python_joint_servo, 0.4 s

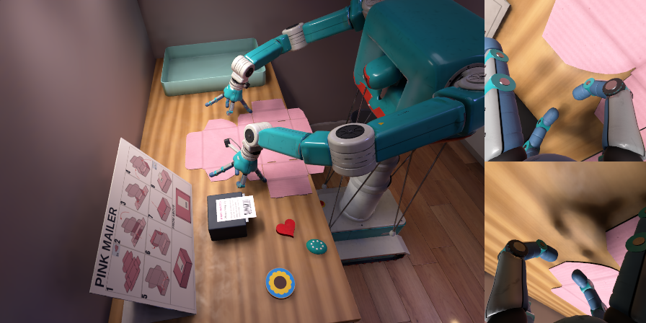R joints 56 35 -52 72 48 -72 -49, 622 -236 29, 37 0 -93, -2 100 -1, 29, tips 0 -21 111, 103 0 101, 0 21 111, -92 0 112. L joints 80 33 -92 71 -110 57 -25, 609 152 30, 37 2 -93, 2 -100 -1, 29, tips 0 22 111, 92 0 112, 0 -21 111, -98 0 107. Torso joints 413. Base. Camera 605 751 795, -2 -66 -75, -99 9 -6
right.servo_j([0.984, 0.619, -0.899, 1.249, 0.843, -1.261, -0.857])
right.gripper.move(0.029)
right.move_thumb(0.000, -0.021, 0.111)
right.move_index(0.103, 0.000, 0.101)
right.move_middle(0.000, 0.021, 0.111)
right.move_ring(-0.092, 0.000, 0.112)
left.servo_j([1.401, 0.570, -1.608, 1.233, -1.925, 0.993, -0.432])
left.gripper.move(0.029)
left.move_thumb(0.000, 0.022, 0.111)
left.move_index(0.092, 0.000, 0.112)
left.move_middle(0.000, -0.021, 0.111)
left.move_ring(-0.098, 0.000, 0.107)
torso.move(0.413)
base.move(0.000, 0.000, 0.000)

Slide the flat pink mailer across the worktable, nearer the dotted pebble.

right.servo_j([0.932, 0.673, -0.933, 1.469, 0.809, -1.323, -0.708])
right.move_index(0.103, 0.000, 0.099)
right.move_middle(0.000, 0.022, 0.111)
right.move_ring(-0.096, 0.000, 0.108)
left.servo_j([1.390, 0.690, -1.636, 1.482, -2.023, 1.012, -0.271])
left.move_index(0.096, 0.000, 0.109)
left.move_ring(-0.097, 0.000, 0.108)
